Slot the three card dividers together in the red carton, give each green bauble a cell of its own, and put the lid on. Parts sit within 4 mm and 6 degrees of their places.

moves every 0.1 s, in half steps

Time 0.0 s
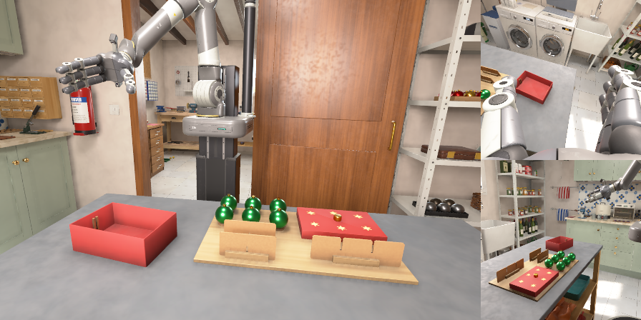C514 R396494440502544410401489492152t500408676i530590678m500590678r470590678e457401546

hold
Ri500503499r500503499
Ri500513494r500513494
Ri500520490r500520490
Ri500528482r500528482
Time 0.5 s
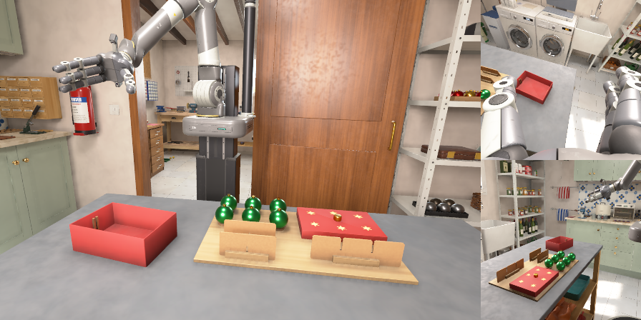C514 R396494440502544410401489492152t500408676i530601674m500590678r470601674e457401546

Ri500522485r500522485
Ri500515489r500515489
Ri500507494r500507494
hold
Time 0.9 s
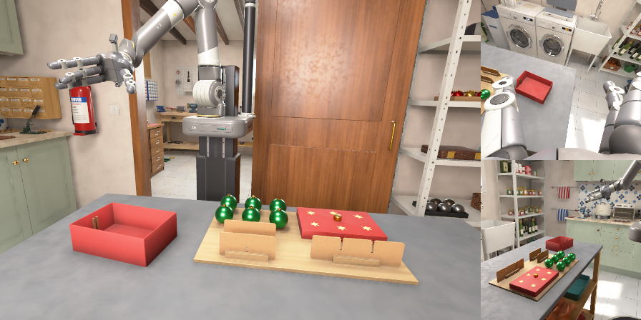C514 R396494440502544410401489492152t500407676i530623659m500590678r470623659e457401546

Rt500501500m500499500
R512504495t500509500m500491500
R531510489500498500500t500512500m500488500
R555516479502494501500t500511500m500489500
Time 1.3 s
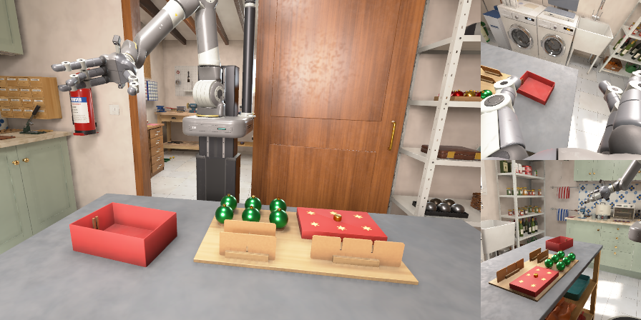C514 R399495439503544410401489491144t500415677i530620661m500582679r470620661e458401546

R574524471502490501500t500509499m500490499
R589528465504486499500t500508499m500489499
R591530464506482500500t500507500m500489500
R593530464506478500500t500506500m500488500
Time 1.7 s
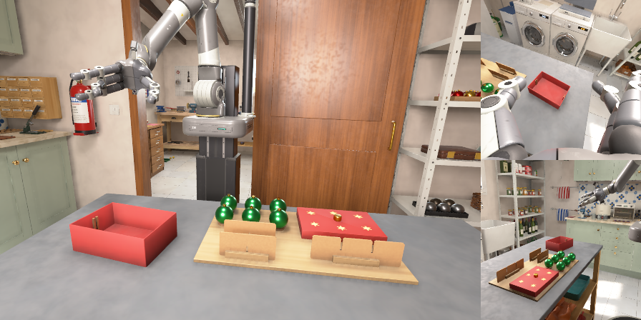C514 R420502431514547413403489479118t500426676i530620661m500567678r470620661e459401545

R593530464504478501500t500507500m500487500
R594530462504478501500t500508500m500488500
R596530463506478500500t500508500m500488500
R594530462506478500500t500509499m500488500
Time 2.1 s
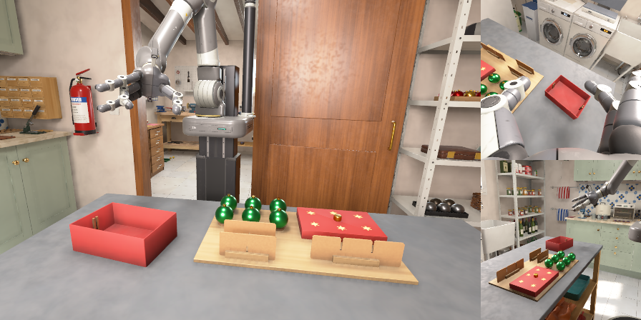C514 R439508423526550418407489465098t500432676i530620661m500554678r470620661e457401538

R591530464504478501500t500509500m500488500
R593530464504478501500t500509500m500488500
R594530462506478502500t500510500m500488500
R594530462506478502500t500510500m500488500
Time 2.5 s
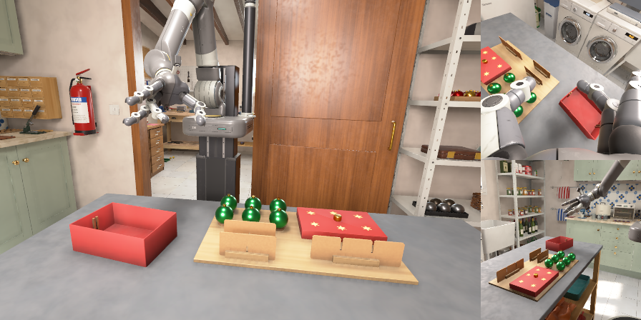C514 R463516414540555426416490447071t500444676i530620661m500538678r470620661e457403528

R594530462504478501500t500510500m500488500
R593532464503480503500t500511500m500488500
R593532464505480504500t500512500m500488500
R594532462505478504500t500512500m500495500
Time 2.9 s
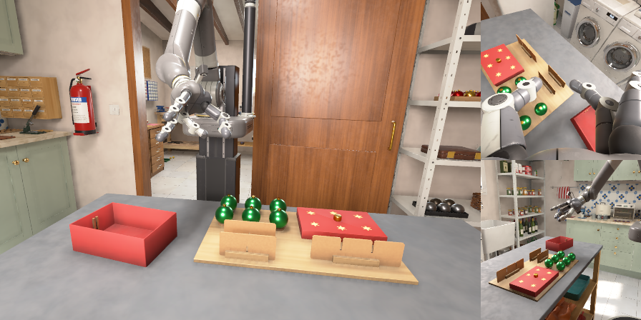C514 R484523406550558436426491434045t500456676i530620661m500524678r470620661e458407515

R592532462503478503500t500512500m500495500
R591532464503480503500t500512500
R593532464503480503500t500513500
R591534464503478503500t500513500
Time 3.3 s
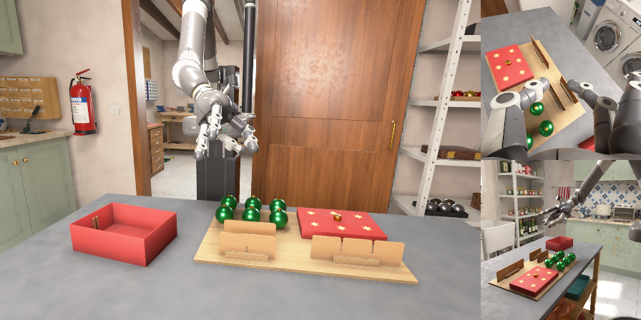C514 R505530398558561447438491422029t500469676i530620661m500521678r470620661e461413501

R591536464503478503500t500504499i500504497m500494498r500504497
R592536462503480503500t500509497i500501499m500483494r500501499
R591536464503480505500t500503499i500504496m500497499r500504496
R591536464503480505500t500509498i500499500m500493498r500499500
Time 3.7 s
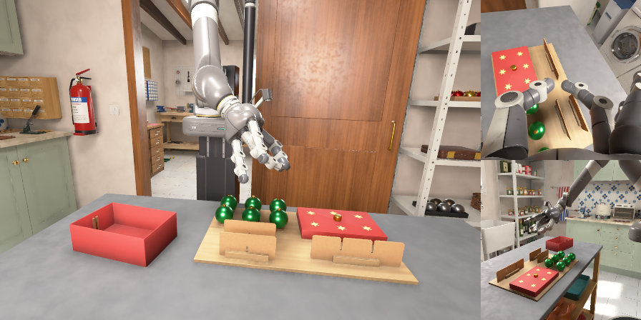C514 R526539390564565459452492412012t500477675i530622659m500512675r470622659e466422487

R589538463503480505500t500500501i500503497m500510503r500503497
R589540463503480505500
R589542463503480505500
R589546463501480504500
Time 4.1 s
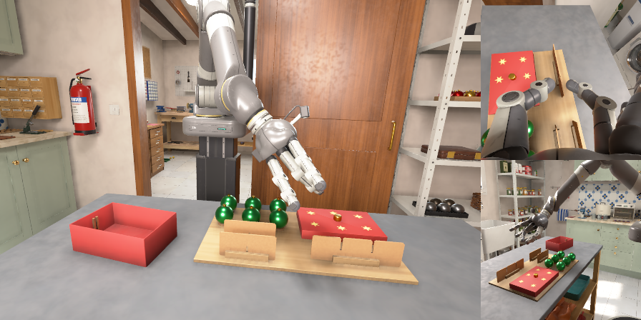C514 R546548382567568471468493406019t500477675i530624657m500520677r470624657e476435475

R587550464501480504500
R578554466501482504500
R572558470501486503500
R553556479499492502500
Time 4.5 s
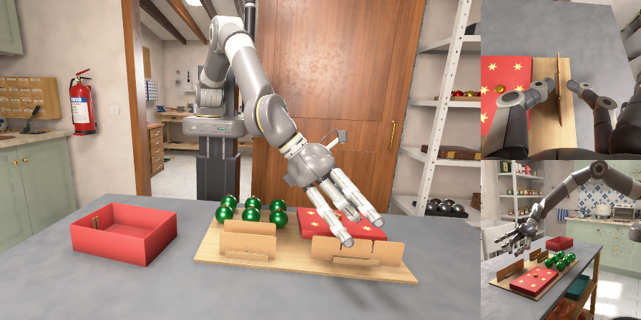C514 R562559376569570481480494402020t500477675i530624657m500520678r470624657e488453465

R529548488
R510528495498500499500
hold
R497500497
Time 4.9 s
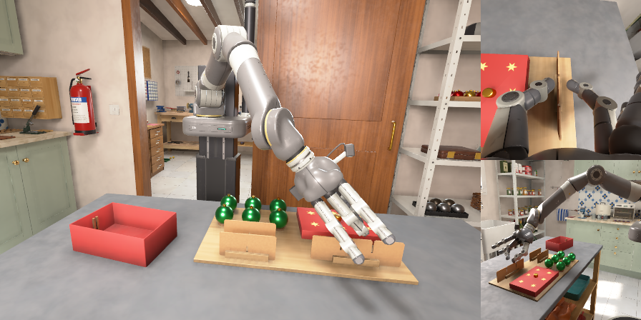C514 R566566374569571482482493402020t500477675i530624657m500520678r470624657e490460462

hold
hold
R500498500
hold
R500498500
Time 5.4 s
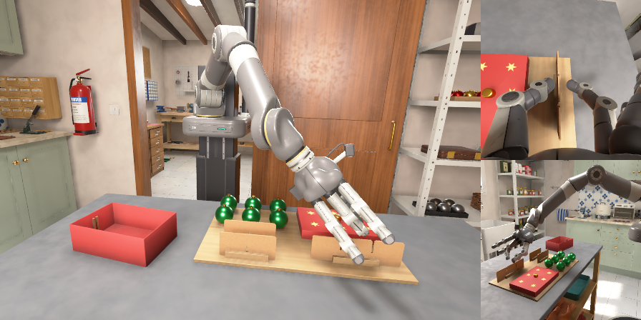C514 R566566374569570482481493402020t500477675i530624657m500520678r470624657e490460462

R500498500
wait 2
R500502500
R498516499
R498532499
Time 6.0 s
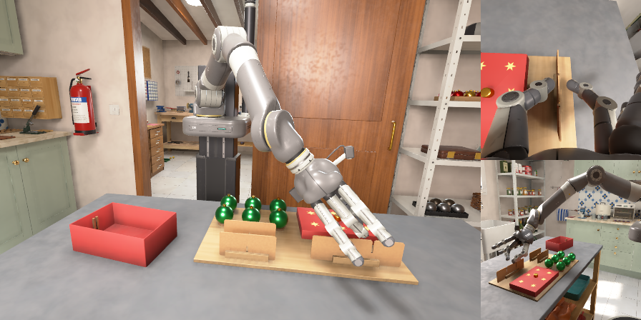C514 R566569374568571482481493402020t500477675i530624657m500520678r470624657e490461462

R499540497e505526491
R500540500e505526491
R501532503e500522492
R500520500501502498500e497514495
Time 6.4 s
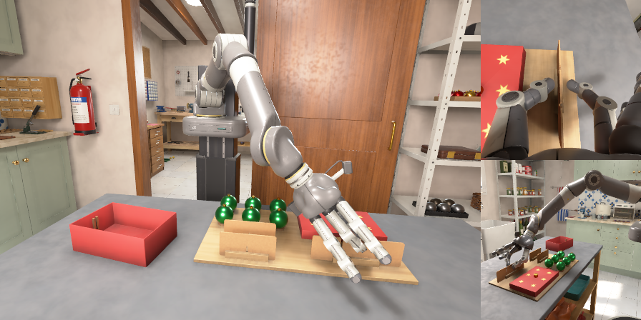C514 R566576374569570482481493402020t500477675i530624657m500520678r470624657e491467460

R498508499
hold
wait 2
Rt500504500m500496500
hold
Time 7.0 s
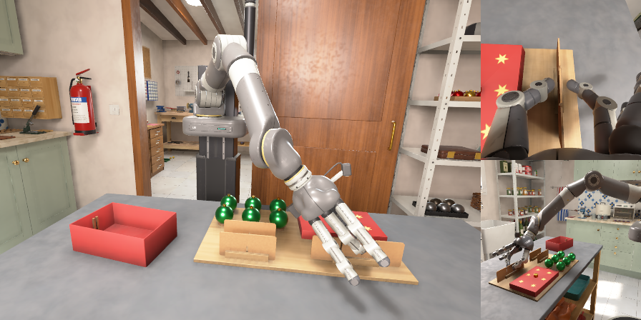C514 R566577374569570481481493402019t500477675i530624657m500520678r470624657e491468460

hold
Rt500504500m500496500
Rt500504500m500496500
Rt500504500
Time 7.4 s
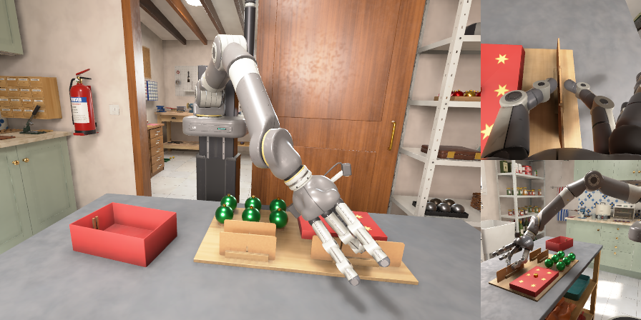C514 R566577374569570481481493402010t500482675i530624657m500515678r470624657e491468460

Rt500504500m500496500
Rt500504500m500496500
Rt500504500m500496500
Rt500504500m500496500
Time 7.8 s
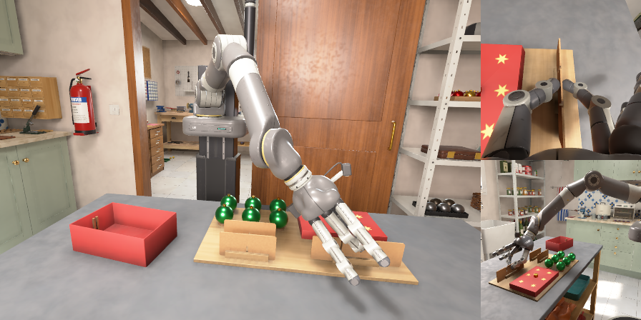C514 R566577374569570481481493402002t500486675i530624657m500511678r470624657e491468460

Rt500499500m500499500
Rt500506497i500497503m500490495r500497503
Rt500512494i500494505m500479489r500494505
Rt500518491i500493506m500473485r500493506
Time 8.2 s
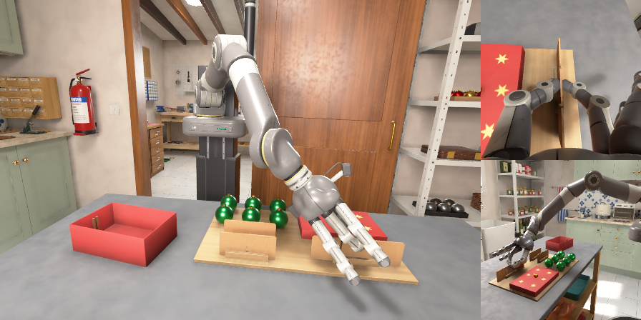C514 R566577374569570481481493402000t500488675i530621660m500508677r470621660e491468460

Ri500492506m500475487r500492506
Ri500492506r500492506
Ri500492506r500492506
Ri500492505r500492505
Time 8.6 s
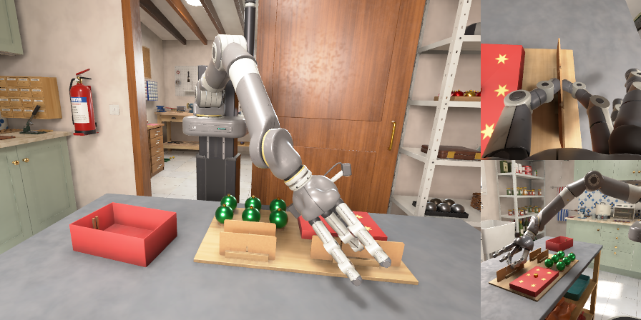C514 R566577374569570481481493402000t500488675i530613666m500508677r470613666e491468460

Ri500492505r500492505
Ri500492505r500492505
Ri500492505r500492505
R500500500i500492505r500492505
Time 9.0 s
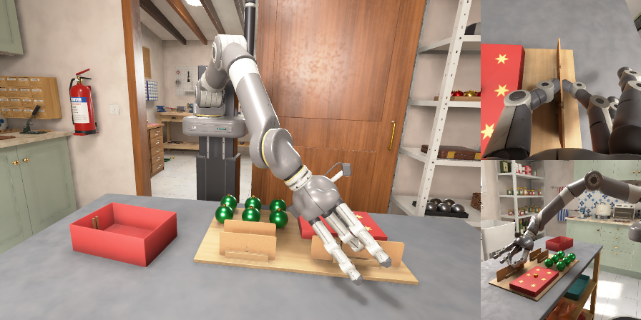C514 R566577374569570481481493402000t500488675i530603672m500508677r470603672e491468460

hold
hold
Ri500511493r500511493
Ri500511493r500511493
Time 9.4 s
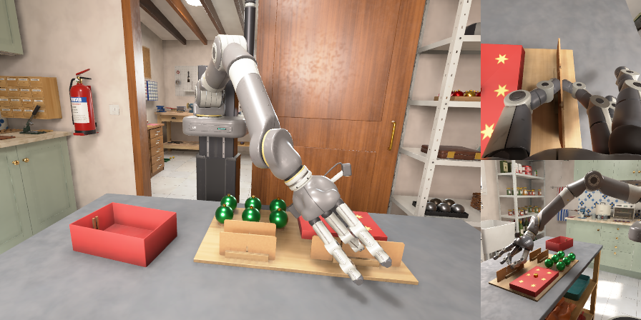C514 R566577374569570481481493402000t500488675i530603672m500508677r470603672e491468460

Ri500511493r500511493
Ri500511493r500511493
Ri500511492r500511492
Ri500510492r500510492
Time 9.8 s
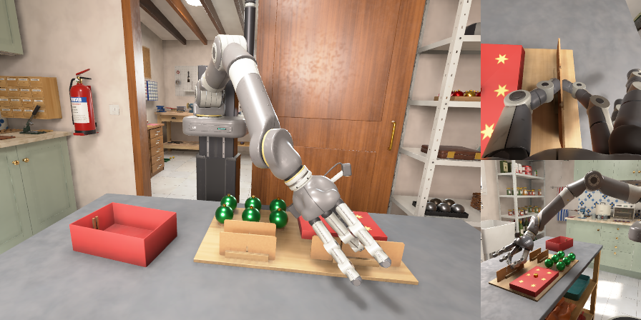C514 R566577374569570481481493402000t500488675i530617664m500508677r470617664e491468460

Ri500509492r500509492
hold
hold
R498484499
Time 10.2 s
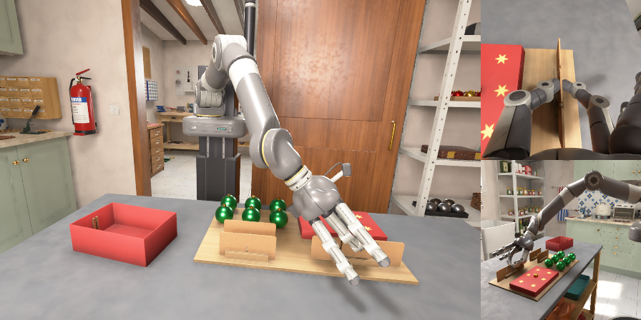C514 R566577374569570482481493402000t500488675i530624657m500508677r470624657e491468460

R496466501
R478444504
R458432508
R430436509500502500500
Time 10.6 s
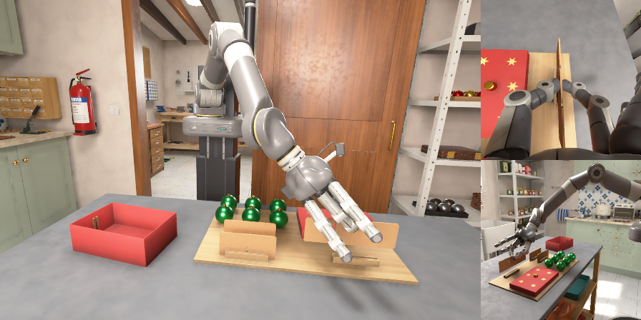C514 R561566375569570481480493402000t500488675i530624657m500508677r470624657e488458463

R410450512500504500500
R400464512
R395474513502502501500e451460516
R395482515502502501500e453466515
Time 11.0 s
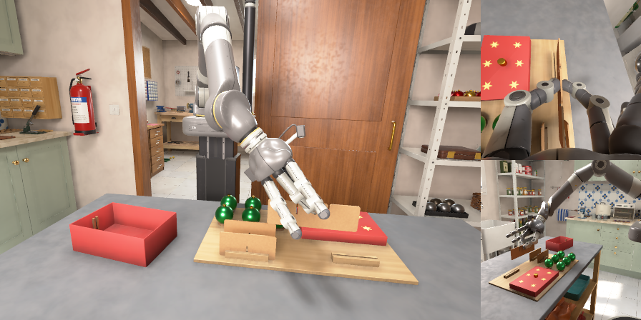C514 R540557377568570478477492403000t500488675i530624657m500508677r470624657e476446467

R393488514500502500500e450472513
R391492514500502500500
R391494514502502501500
R393496514503502499500
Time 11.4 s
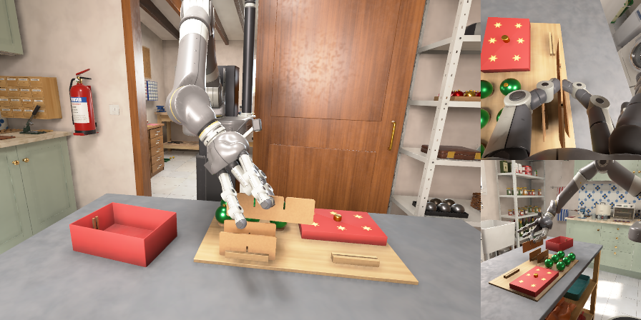C514 R514555381567570476475492404000t500488675i530624657m500508677r470624657e465440470

R393498514503502499500
R393500514502502501500
R393500513500504500500
R395502515
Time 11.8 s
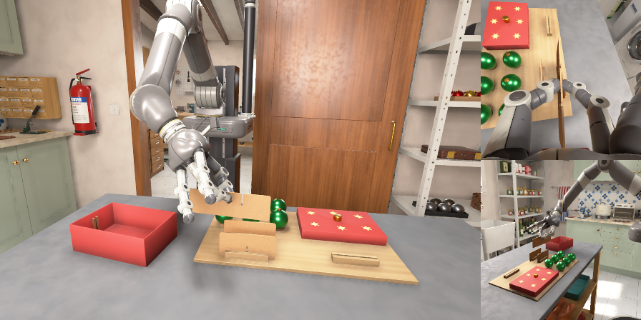C514 R490555384567570475472492404000t500488675i530624657m500508677r470624657e453438472

R393502514502502501500
R391502514502504501500
R393502513e458506506
R395502513500502500500e459510504
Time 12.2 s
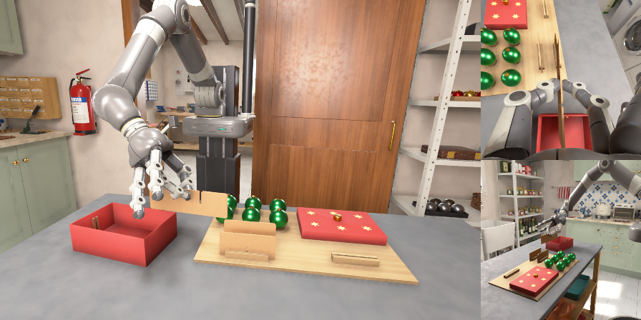C514 R469555387566570474470493405000t500488675i530624657m500508677r470624657e443439474

R393504513500504500500e455512505
R393506514e453514504
R395506515500502500500
R398512512500504500500
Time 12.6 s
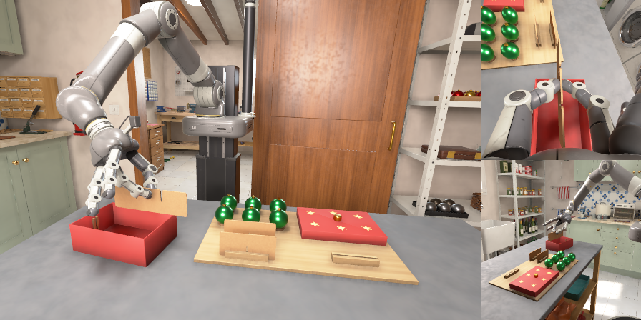C514 R442556390566570472468492406000t500488675i530624657m500508677r470624657e432442475

R405514510
R430518509
R456520505
R482514503
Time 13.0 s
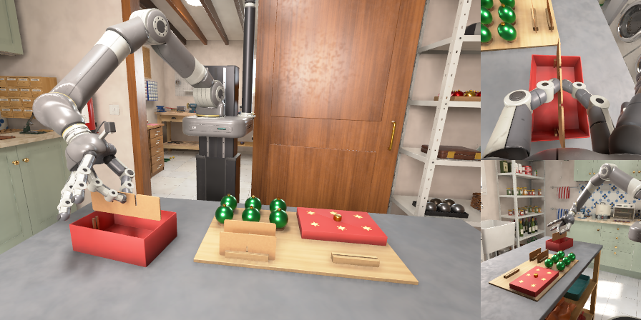C514 R429560392566570471467492406000t500488675i530624657m500508677r470624657e424447475

hold
hold
R500500500
hold
R500500500502502501500
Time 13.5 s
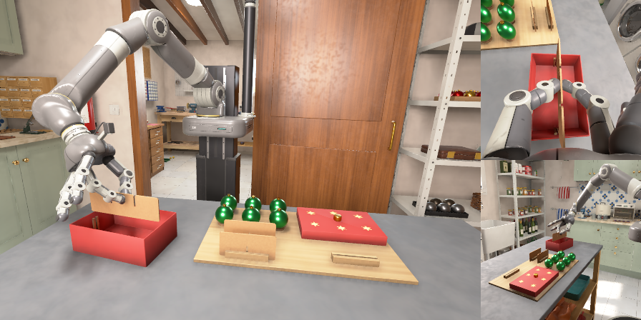C514 R429560391565570471467492406000t500488675i530624657m500508677r470624657e423448475

R503502503501502504500
R506508502500502506500
R504512499502500507500
R503512499
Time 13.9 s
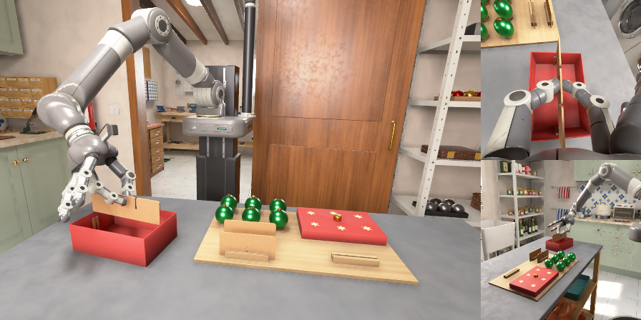C514 R429562392562573471466492406000t500488675i530624657m500508677r470624657e425447474

R504506499
R504504501499500497500
R499504502497500495500
R496506501498500493500
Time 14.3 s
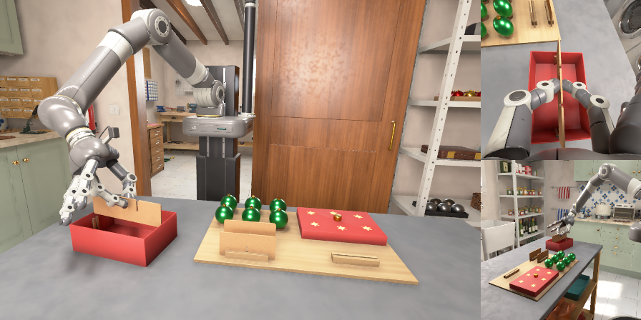C514 R430563392563572471466492406000t500488675i530624657m500508677r470624657e425448474

hold
hold
hold
hold
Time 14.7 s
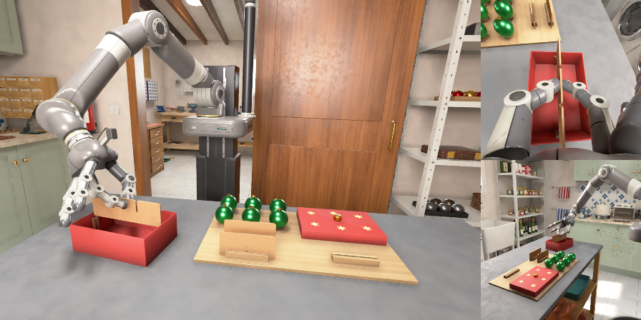C514 R430564392565570471466492406000t500488675i530624657m500508677r470624657e423449474

R498502499
R500504500
R500506500
R500506500
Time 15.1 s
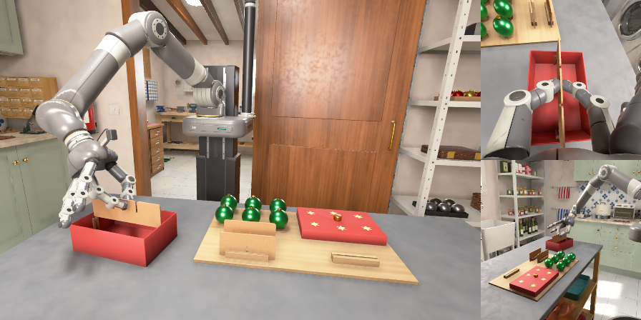C514 R430565392565570471466492406000t500488675i530624657m500508677r470624657e423449474

R500508500
R500512500
hold
hold
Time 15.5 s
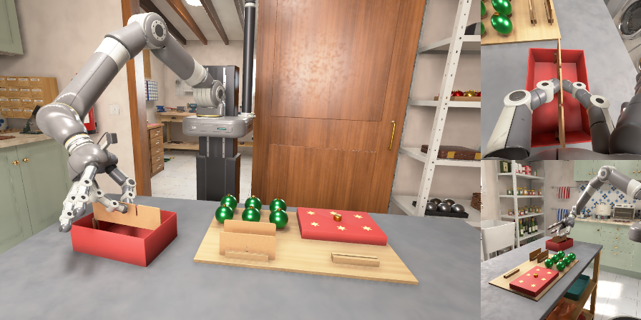C514 R429567392565570471466492406000t500488675i530624657m500508677r470624657e423451473

hold
R500512500
R500526500
R500532500
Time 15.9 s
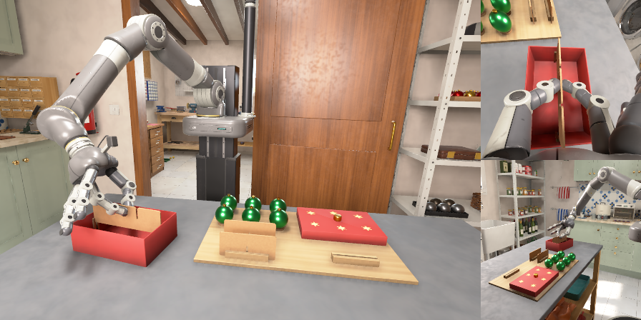C514 R430569392565570471466492406000t500488675i530624657m500508677r470624657e422452472

R498532499498502499500
R499532502
R499530502
R500524500
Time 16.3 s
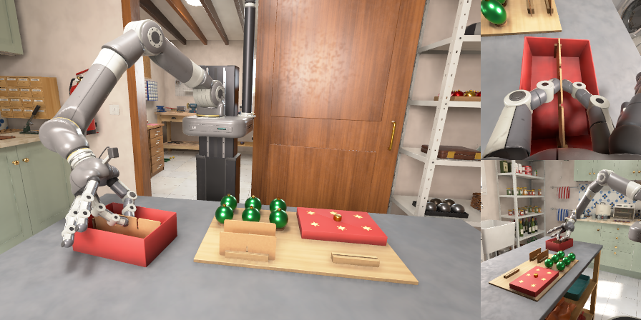C514 R429576392565570470465492406000t500488675i530624657m500508677r470624657e420457471

R500516500e504510493
hold
R500502500
hold
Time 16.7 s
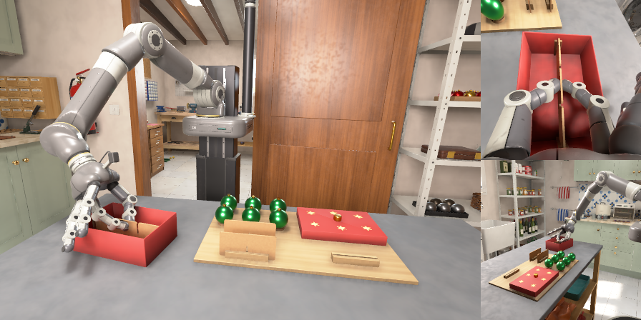C514 R429578392565570470465492407000t500488674i530624657m500508677r470624657e421458470

hold
R500502500t500512494m500481491
Rt500504498m500493497
R500504500t500499500m500501500
R500502500t500498500m500502500
R500498500t500497500m500503500
R500490500t500496500m500504500
R502472501t500490500m500509500
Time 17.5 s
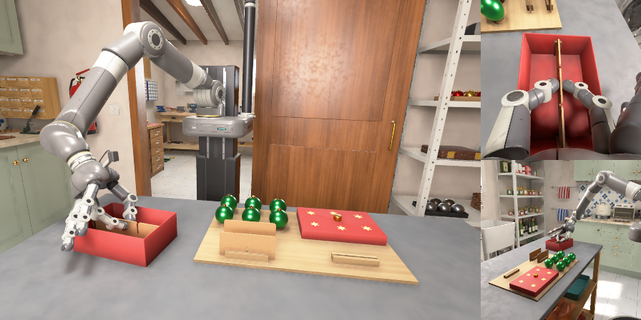C514 R429577392565570470465492407005t500484675i530624657m500513677r470624657e421458470

R506456500500498500500t500493501m500508501
R532444499t500494501m500507501
R563444501501496503500
R588458500503492503500i500501500r500501500
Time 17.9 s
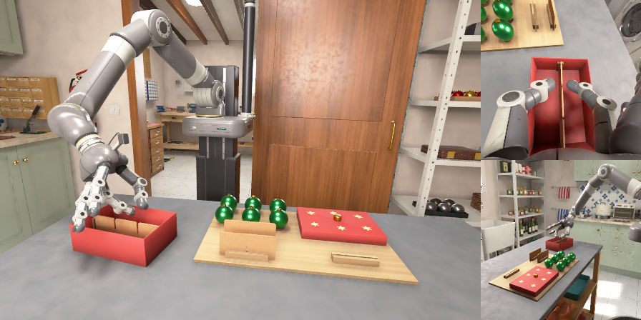C514 R439566392565571471468492406019t500478676i530624657m500520678r470624657e426448473

R601476500503492503500
R605488500501492504500
R607494500501492504500
R609496501501492504500e559482493
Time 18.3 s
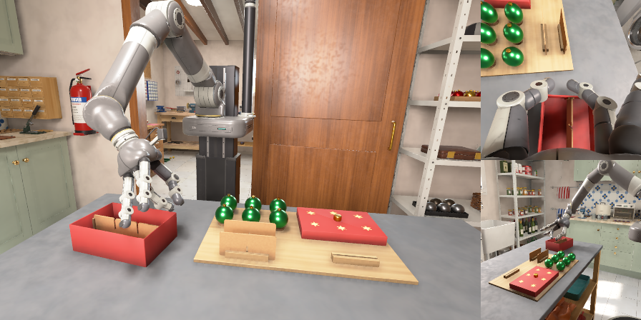C514 R459563392564573476473492404020t500477676i530625657m500521678r470625657e438441473

R609500501501492504500e561484494
R607502500501492504500
R606504502501494503500
R602508501501494503500
